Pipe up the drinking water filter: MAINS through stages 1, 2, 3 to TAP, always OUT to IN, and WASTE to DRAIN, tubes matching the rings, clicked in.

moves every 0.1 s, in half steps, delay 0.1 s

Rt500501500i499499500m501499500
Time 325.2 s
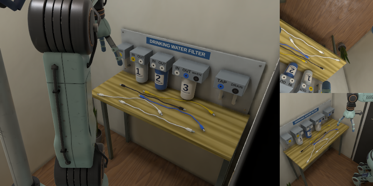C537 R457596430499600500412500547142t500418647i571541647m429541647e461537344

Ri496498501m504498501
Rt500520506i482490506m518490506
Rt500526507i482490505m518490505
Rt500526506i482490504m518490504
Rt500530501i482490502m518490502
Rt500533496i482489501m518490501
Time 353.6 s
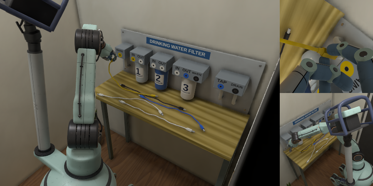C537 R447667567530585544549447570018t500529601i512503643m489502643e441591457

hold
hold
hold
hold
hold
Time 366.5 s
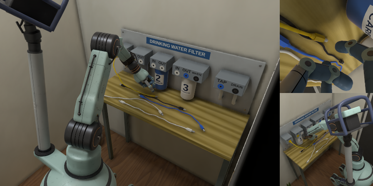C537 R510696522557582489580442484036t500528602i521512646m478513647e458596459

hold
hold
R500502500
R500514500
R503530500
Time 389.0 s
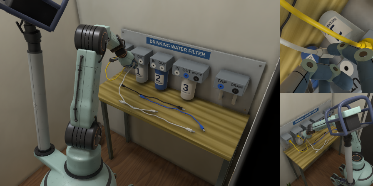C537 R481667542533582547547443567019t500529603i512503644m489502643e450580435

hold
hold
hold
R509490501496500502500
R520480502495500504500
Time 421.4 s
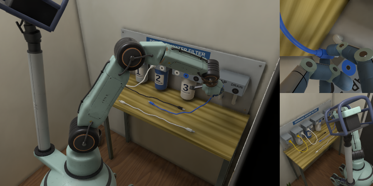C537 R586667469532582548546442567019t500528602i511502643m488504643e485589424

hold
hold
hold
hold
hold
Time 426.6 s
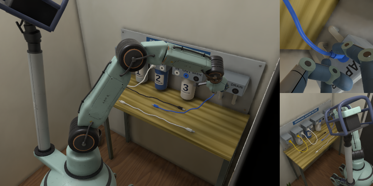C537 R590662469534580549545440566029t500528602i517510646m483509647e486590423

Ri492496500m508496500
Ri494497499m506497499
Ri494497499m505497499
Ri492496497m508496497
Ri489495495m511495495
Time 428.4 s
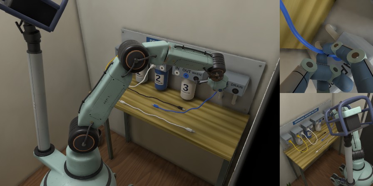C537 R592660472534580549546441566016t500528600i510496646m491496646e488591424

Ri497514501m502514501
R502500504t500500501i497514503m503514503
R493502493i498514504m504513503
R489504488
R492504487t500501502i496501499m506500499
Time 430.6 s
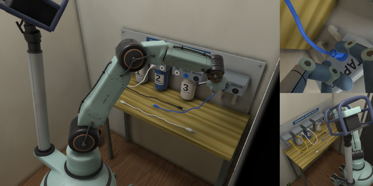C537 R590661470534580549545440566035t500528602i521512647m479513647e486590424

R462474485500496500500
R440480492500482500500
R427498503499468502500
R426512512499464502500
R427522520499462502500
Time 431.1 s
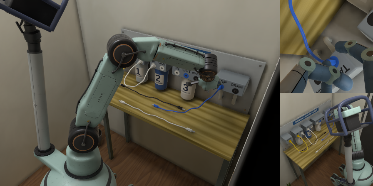C537 R576658469526580554534440573035t500528602i521512647m479513647e478585422

R427530524499462502500
R430532527499462502500
R432534528499462502500
R433536529499462502500
R433538533499460502500
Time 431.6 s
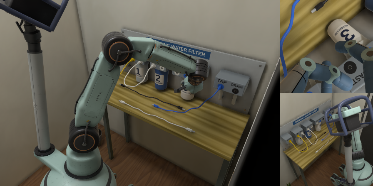C537 R556666476506581559507441580035t500528602i521512647m479513647e474583423

R437540534499462502500
R436544536499462502500
R437544534499462502500
R436544536499462502500
R437544534498462499500
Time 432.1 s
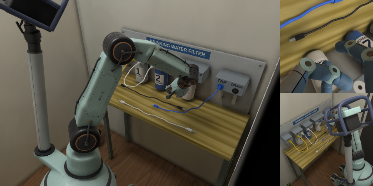C537 R538678485484581556478442578035t500528602i521512647m479513647e475585426

R437548531498462499500
R437552531499464502500
R447552526499468502500
R460548518500474500500
R476538510500482500500
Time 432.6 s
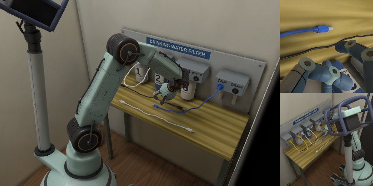C537 R521692493467582547453443567036t500528602i521512647m479513647e478588433

R489528505500488500500
R496516502500494500500
hold
hold
hold
R500514503500498500500
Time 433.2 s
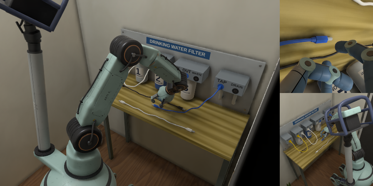C537 R518697494464582544448443563035t500528602i521512647m479513647e481591436

R499530504500494500500
R498538506500494500500
R497538505500494500500
R498532503
R500524500
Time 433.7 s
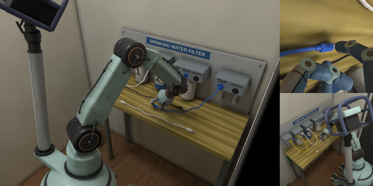C537 R518704495462582543445443561035t500528602i521512647m479513647e485595438

R500514500
hold
R500500500
hold
Ri492495500m508495499
Ri487492495m513492495
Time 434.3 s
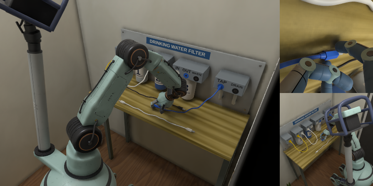C537 R518708495462582543445443561035t500528602i521512647m479513647e487597439

Ri486492494m513492494
Ri485491491m513492493
Ri485493491m514494493
Ri484495491m515495493
Rm514497493
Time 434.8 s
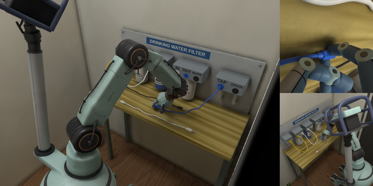C537 R518707495462582543445443561020t500528602i512504644m487504644e486597439

Rt500500499
Rt500500498
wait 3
R501488498500508500500
R501474498500516500500
R501466498500526500500
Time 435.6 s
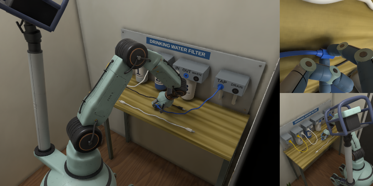C537 R518706495463582544447443563019t500528600i511503643m488503643e486596439

R506462499500534500500
R511460498500536500500
R515460496500538500500
R518464495500538500500
R520464497500536500500
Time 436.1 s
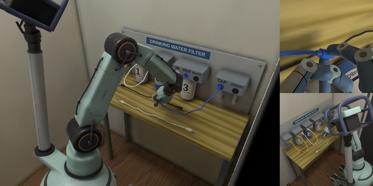C537 R521695495479582554471443576019t500528600i511503643m488503643e477588433

R521466498500536500500
R524466497500538500500
R524464497500536500500
R524464497500536500500
R527464497501538498500
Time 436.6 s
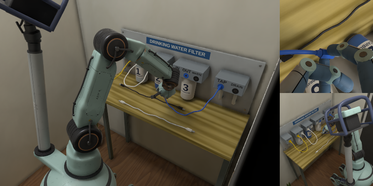C537 R528686494499582557499443582019t500528600i511503643m488503643e468582428

R527462497501538498500
R527460497500536500500
R528460498500536500500
R530460502500538500500
R531460507498538499500
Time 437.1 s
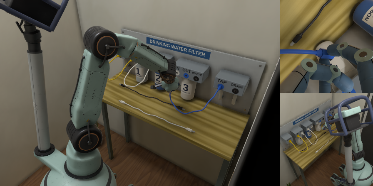C537 R536675493519582554527443577019t500528600i511503643m488503643e460578424

R531464515498532499500
R528472520501526498500
R521480519503520500500
R513488516500512500500
R508494510500506500500
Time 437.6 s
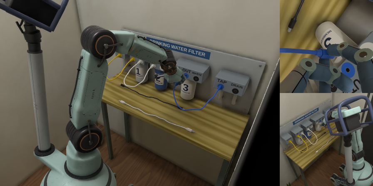C537 R544667497532582548546443568019t500528600i511503643m488503643e458578424

hold
hold
hold
R510490500495502504500
R520480502491502506500
R525478503489502509500
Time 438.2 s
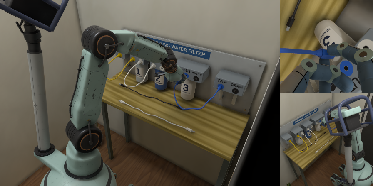C537 R545666498532583546548444568019t500528600i511503643m488503643e460578425

R523478502489502509500
R519482504491502506500
R517488507493502503500
R514494512
R511498515
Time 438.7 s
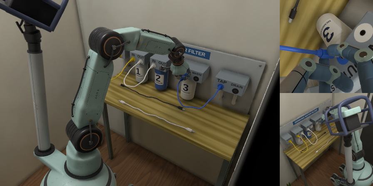C537 R551661498527589538552454572019t500528600i511503643m488503643e465581429

R510500514
R508500513
R504500508
hold
hold
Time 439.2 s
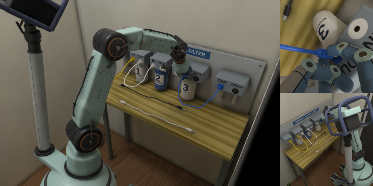C537 R553661502527589537552454572019t500528600i511503643m488502643e467583431

R504500505
R506500509
R508500510
R508498510
hold
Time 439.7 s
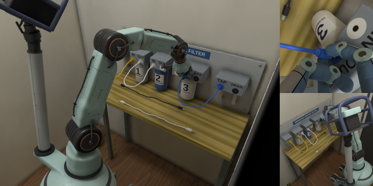C537 R554661503527589537552454572018t500528600i511501642m488500642e468583432

hold
hold
Rt500499499i507504499m493504499
Rt500499500
Ri507504499m493504499
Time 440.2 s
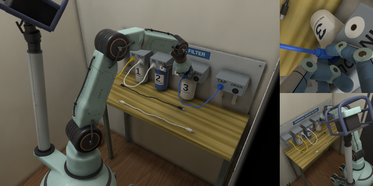C537 R554661503527589537552454572019t500528600i512501642m487500642e469584432

Rt500500501i508506501m493506501
Ri502505504m498505504
Rt500501502i498503503m503504503
Ri491501502m504502503
R502502501i489502501
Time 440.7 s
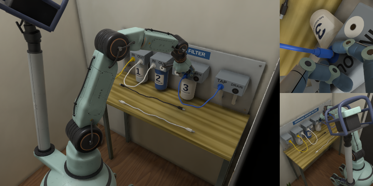C537 R554661504527589537552454572031t500528601i519508644m480508644e469584432

Ri489502501m503501503
Ri495504502m503502503
Ri502505502m503503502
R502500501i510505502m502503500
R500500500i510502500m500503498
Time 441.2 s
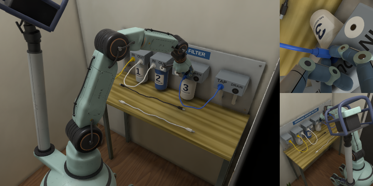C537 R554661504527589537552454572024t500529602i510508646m484509648e469584432

R491504489508498496500i510499499m495504498
R483506476515496489500
R479506468518498488500i499500500m499498500
R480506469515498489500
R490504483509500494500i496501501m502498501
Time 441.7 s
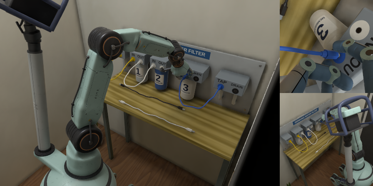C537 R551661499532583546548444568032t500529602i520508646m481512646e463580427

hold
R500500500500500500500
hold
hold
hold
hold
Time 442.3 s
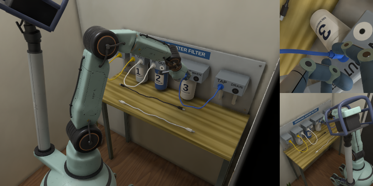C537 R550662497534580549546440565029t500529602i516509647m483510647e460578425

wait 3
Ri493496500m507496500
hold
Ri492496500m508496500
Rm506497499
Rm508495498
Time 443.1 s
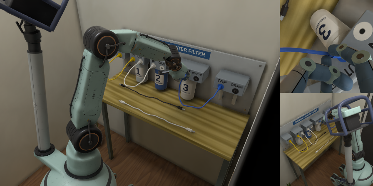C537 R550662497534580549546440565019t500529602i510505647m489506648e460578425

Ri495497498m510495497
Ri492497498m510495497
Rt500500499i489497496m512494495
Ri487497495m513494493
Rt500500501i485497493m512495493
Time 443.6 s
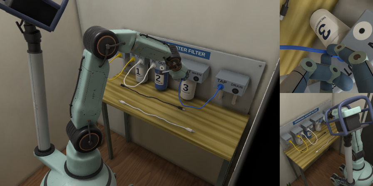C537 R550662497534580549546440565016t500529602i509504648m491504649e460578425

Rt500500501i485499492m511497494
hold
R500502503
R504498508
R510494514
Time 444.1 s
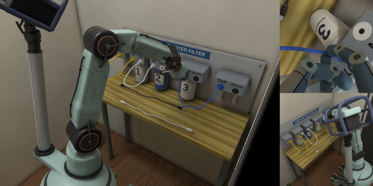C537 R550662498534580549546440565015t500528602i508503647m491504648e460579425

R512494518
R513496519t500499498i498505500m505506498
R513498519t500499499i498511501m507511498
R513498519i498515503m506512499
R513498519t500500501i500516504m504513501
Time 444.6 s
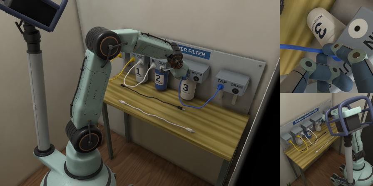C537 R552661500534581549546441566015t500528601i509497645m491496645e462580427

Ri500516505m504513502
R503504507i501516505m503514504
R496506495
R492506490
R492506490t500500498i498502499m504502499
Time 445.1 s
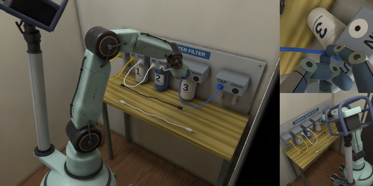C537 R551661499534580549546440566016t500528602i509505648m491505648e462579426

R496504495i497497497m506498497
Ri495493495m508493494
Ri494491494m509491493
Rt500500501i492489493m510489492
Ri506501499m495501499
Rt500500502i507504500m493505500
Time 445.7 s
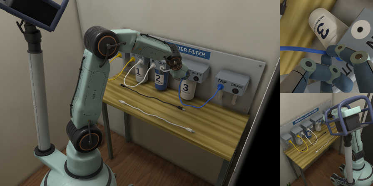C537 R551661498535580549546440565015t500528600i508503646m492504646e461579425

Ri507505500m494506500
Ri509507501m492506500
Rt500500498i507506501m492505501
hold
hold
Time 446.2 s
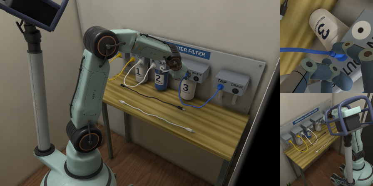C537 R550661498534580549546440565031t500528602i519510646m482511646e460579425

hold
Rm499500500
Rt500500501
hold
Rt500500502
hold
R498498499
R490480493
R480458486500502500500
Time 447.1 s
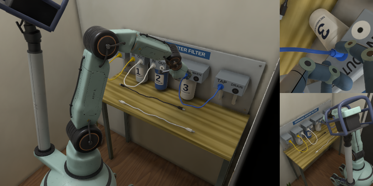C537 R550661498534580549546440565035t500528602i521512647m479512647e460579425

R469440493500516500500
R459436503500530500500
R447462502499534502500
R439492494499536502500
R442522479500538500500
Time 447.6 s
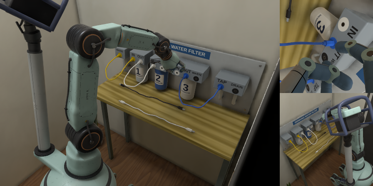C537 R539648496544580540559441555035t500528602i521512647m479512647e449575418

R448542466500538500500
R455554459500538503500
R463556459500536503500
R469562461499536502500
R475566463499538502500
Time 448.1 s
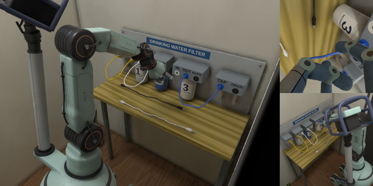C537 R527661485554581523575441531035t500528602i521512647m479512647e443573411

R489570470500538503500
R504574481500538503500
R523572499500536500500
R541564514500536500500
R554556528500538500500
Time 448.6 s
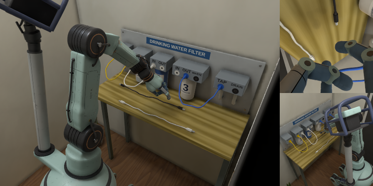C537 R528680480558581503581442504035t500528602i521512647m479512647e450575421

R558546536500536500500
R559540541502536501500
R559534541502536501500
R552532537500532500500
R543530530500526500500
